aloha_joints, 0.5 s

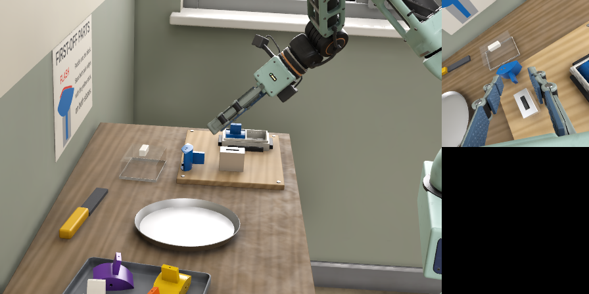R joints 10 44 -50 117 100 65 -115, 496 -303 930, 70 10 -71, -5 -98 -19, 50. Torso joints 346. Base. Camera 215 1124 1427, 18 -92 -36, -98 -21 5
[0.180, 0.761, -0.879, 2.045, 1.743, 1.137, -2.015, 0.36, 0.346, 0.000, 0.000, 0.000]

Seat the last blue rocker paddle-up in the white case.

[0.163, 0.794, -0.861, 2.072, 1.794, 1.141, -2.369, 0.36, 0.346, 0.000, 0.000, 0.000]
